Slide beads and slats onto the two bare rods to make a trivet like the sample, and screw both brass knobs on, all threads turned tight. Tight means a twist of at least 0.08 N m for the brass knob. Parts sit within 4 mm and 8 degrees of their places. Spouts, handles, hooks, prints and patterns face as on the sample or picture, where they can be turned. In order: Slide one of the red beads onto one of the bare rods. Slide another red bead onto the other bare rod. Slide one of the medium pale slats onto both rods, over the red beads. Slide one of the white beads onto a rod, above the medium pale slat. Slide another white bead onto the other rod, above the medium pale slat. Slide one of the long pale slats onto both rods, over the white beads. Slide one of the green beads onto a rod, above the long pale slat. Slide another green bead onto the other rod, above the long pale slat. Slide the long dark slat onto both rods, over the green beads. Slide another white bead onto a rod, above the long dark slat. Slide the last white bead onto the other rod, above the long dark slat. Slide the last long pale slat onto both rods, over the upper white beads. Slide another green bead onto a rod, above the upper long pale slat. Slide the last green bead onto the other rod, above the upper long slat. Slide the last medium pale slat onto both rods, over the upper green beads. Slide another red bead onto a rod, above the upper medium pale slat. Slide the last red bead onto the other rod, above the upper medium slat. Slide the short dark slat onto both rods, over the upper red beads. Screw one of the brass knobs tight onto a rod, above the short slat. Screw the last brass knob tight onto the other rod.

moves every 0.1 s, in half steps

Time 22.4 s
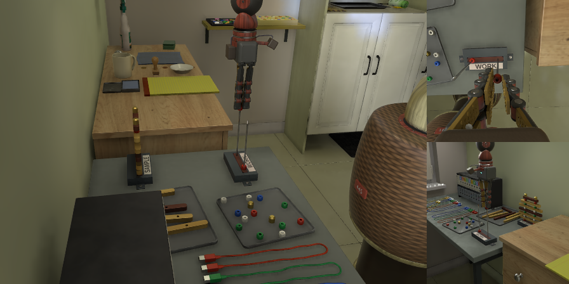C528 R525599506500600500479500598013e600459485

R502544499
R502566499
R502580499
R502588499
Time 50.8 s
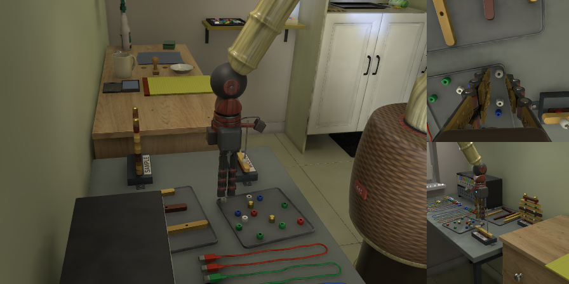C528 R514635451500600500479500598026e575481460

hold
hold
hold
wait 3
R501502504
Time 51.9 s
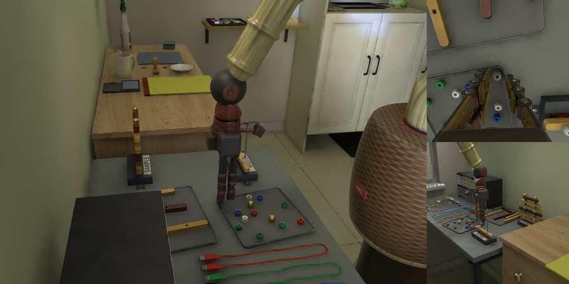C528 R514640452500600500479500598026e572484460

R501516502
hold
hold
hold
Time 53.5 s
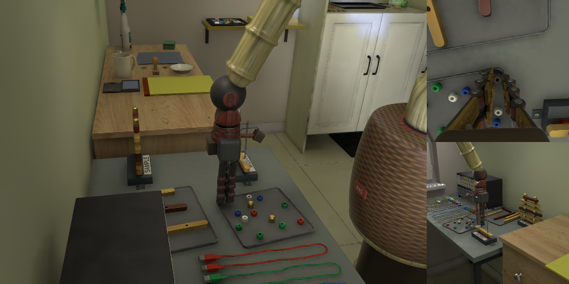C528 R514642452500600500479500598013e571486460

R501484502
R501468502
R503444503
R504424505
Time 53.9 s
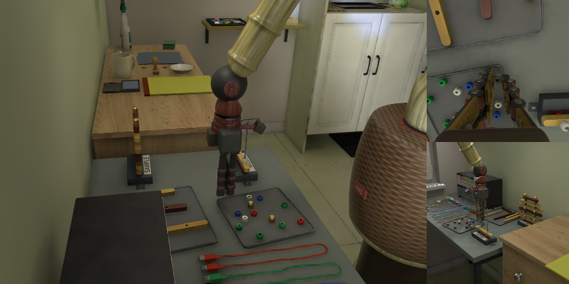C528 R514634453500600500479500598013e574482460

R503404510500500500500
R503394516
R505392525
R509398534
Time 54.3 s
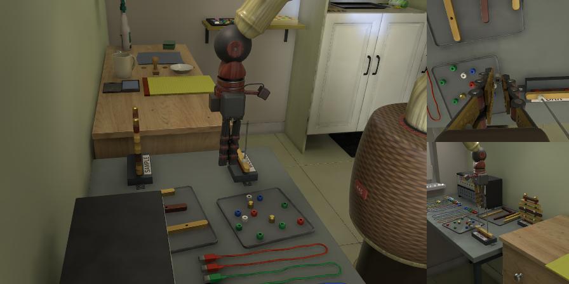C528 R515613456499600500479500598013e586469463

R511404548
R514410561
R518424576
R519438587
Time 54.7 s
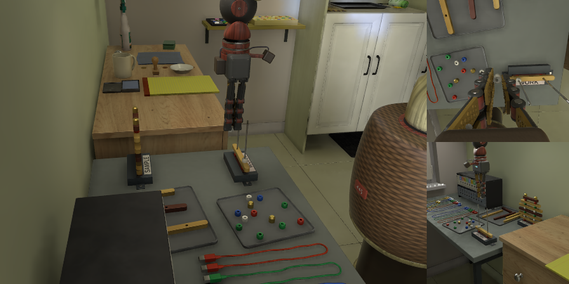C528 R518596470499600500479500598013e597459469

R523456598
R522468603
R523478605
R525482603
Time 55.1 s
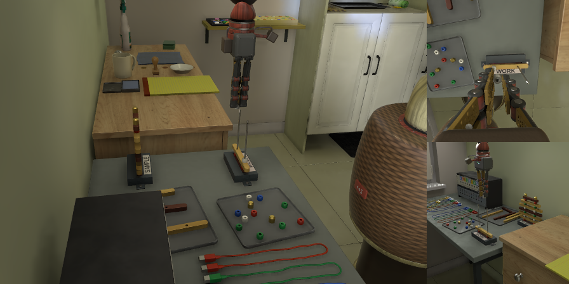C528 R522590491500600499479501598013e603456477

R523490595
R520498582
R513510554
R506518523
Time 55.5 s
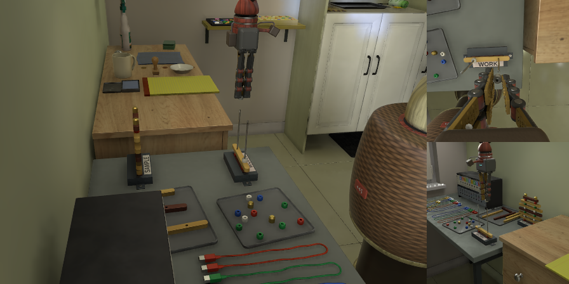C528 R525590505500600499479501598013e604456483

R504514505
hold
hold
hold
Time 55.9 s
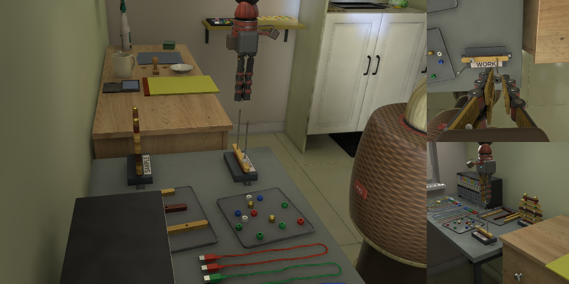C528 R525592506500600500479500598013e604457484

hold
R502498499
R500498497
R502498496
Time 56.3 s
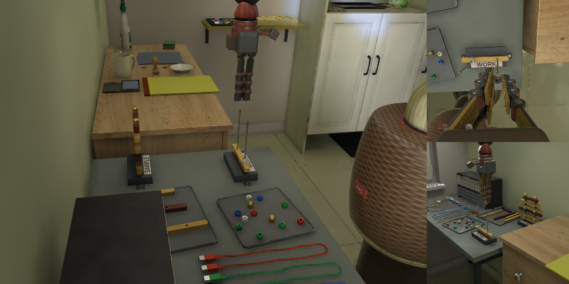C528 R525592506500600500479500598013e603457484

hold
hold
hold
R502506499
R502516499
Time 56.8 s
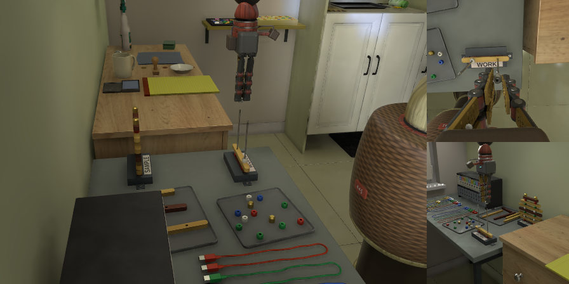C528 R525593506500600500479500598013e603457484

R503524500
R501522502
R503518500
R502516499
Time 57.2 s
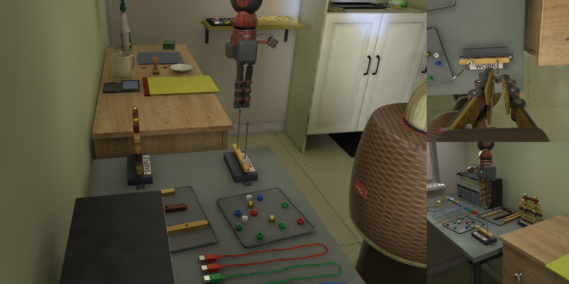C528 R525597506500600500479500598013e600459485

R503524497
R502538499
R502558499
R502574499
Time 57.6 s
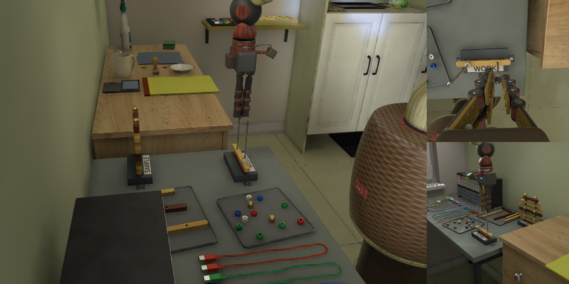C528 R525607506500600500479500598013e595463486

R504586499
R504586499
R504574499
R502558499
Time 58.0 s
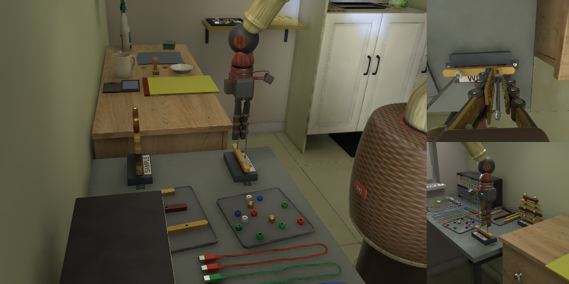C528 R525625506501600500479500598013e586472489

R502536499
R503520497498500501513
R503506497
hold
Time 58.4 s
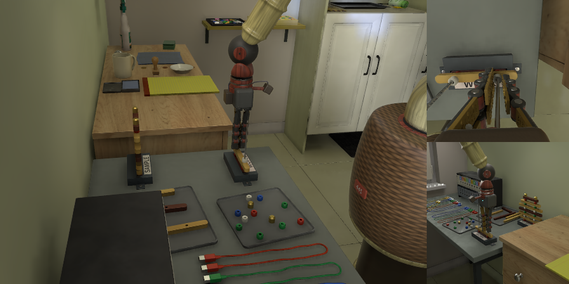C528 R525631506500600499479501598013e583476490

hold
hold
hold
hold
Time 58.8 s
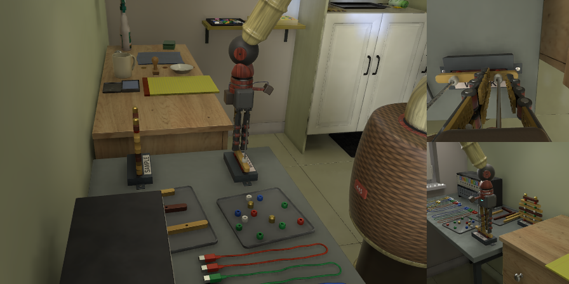C528 R525631506500600499479500598026e583476490

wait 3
R503496500
hold
hold
R502496499
hold
R502494499
R502482499
R502466499
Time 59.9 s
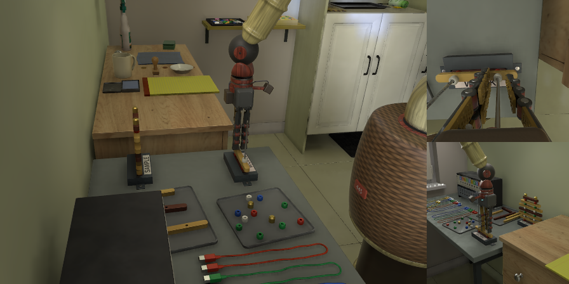C528 R525630506500600499479501598026e583475490

R502438499
R503412500
R502392499
R502384496
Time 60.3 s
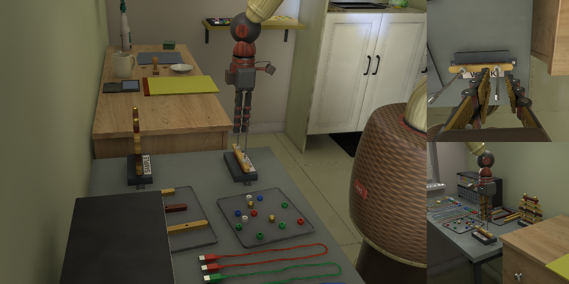C528 R525613506499600500479500598026e593466487

R497386490
R488394476
R473430445502498499500
R456468414
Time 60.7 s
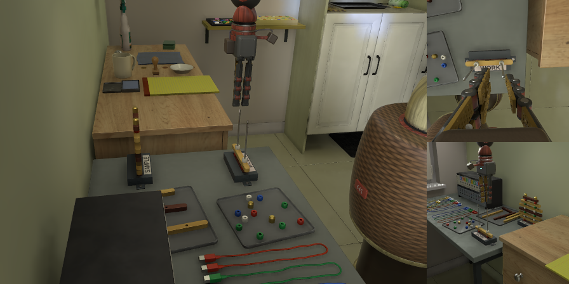C528 R523593500499600500479500598026e602457482

R448498398499496498500
R447510394499496498500
R451516395500496500500
R452516397498496501500
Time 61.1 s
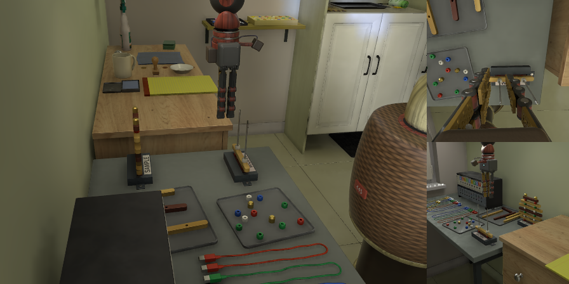C528 R512594481501600501477499597026e594461473

R452516397498496501500
R451516398498496501500
R449520400
R450526401497496503500
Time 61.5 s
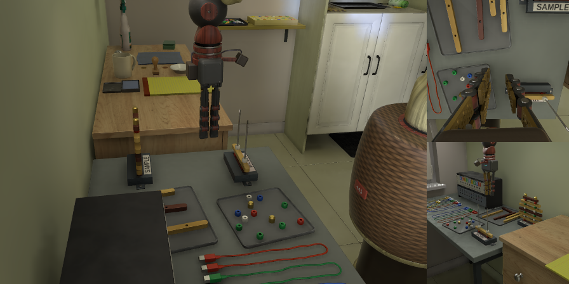C528 R500598457501600501474499596026e584467464

R452532403
R453538404498496501500
R454548409498496501500
R458558413498496501500
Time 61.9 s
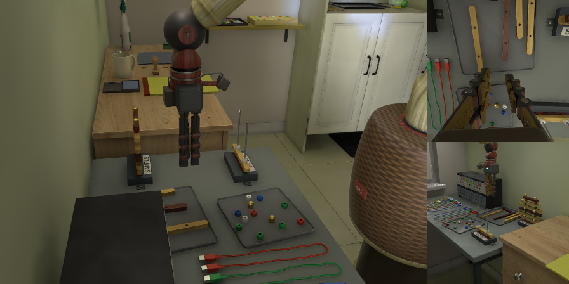C528 R490607436501600501471499596026e574477454

R462572425498496501500
R468584438
R479592458497498503500
R488588476
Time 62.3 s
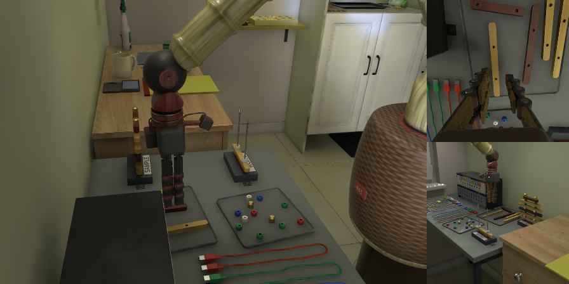C528 R483624422501600501469500595026e564492445

R498566491
R500540500
R501516502
R503504503
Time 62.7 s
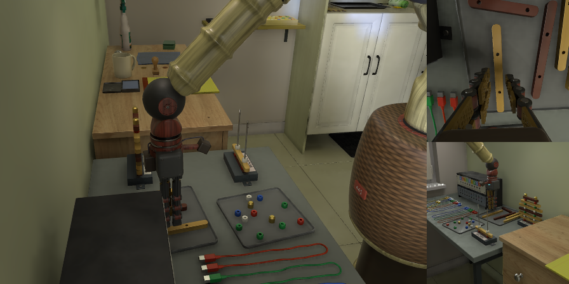C528 R482635420500600500469500595026e561499444

hold
hold
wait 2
R501496504
hold
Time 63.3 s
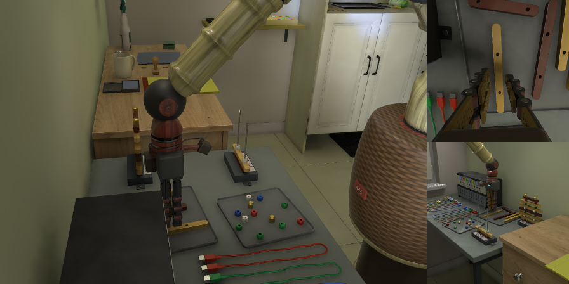C528 R482635421500600500469500595026e560499444

R501496504
hold
hold
hold
R503502503500498500500
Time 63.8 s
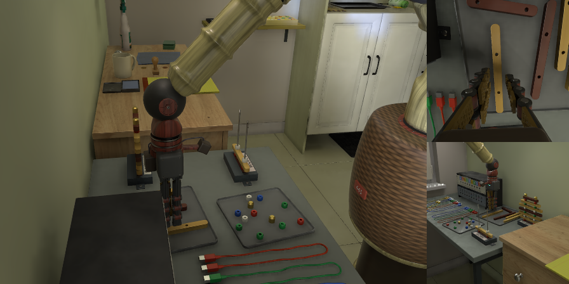C528 R482635421500600500469500595026e560499444

R503506503
R504516502
R503522500
R503526500
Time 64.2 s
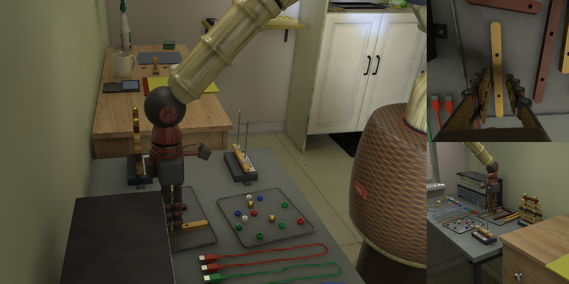C528 R482639421500600500468500595026e559501444

R501524502
R503518503
R503510503
hold
